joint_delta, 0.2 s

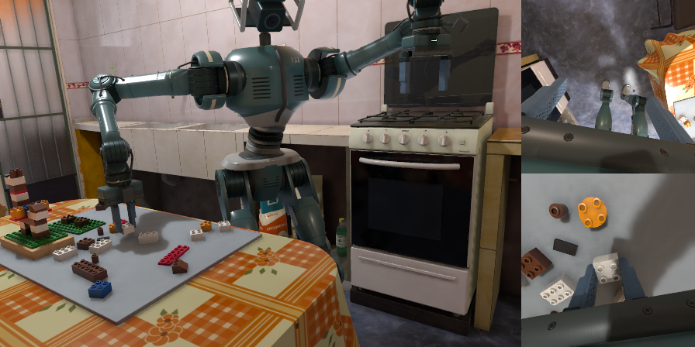R joints 89 118 -125 116 -108 57 -21, 173 -516 42, 1 0 -100, -41 91 -1, 30. L joints 116 37 -101 81 -71 98 -137, 515 213 373, 0 0 -100, 0 -100 0, 110. Torso joints 391. Base. Camera 1267 -522 411, -91 35 -23, 37 93 -6

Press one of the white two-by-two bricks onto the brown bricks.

R484567563510536541404470 L499500499502499498501500 T502
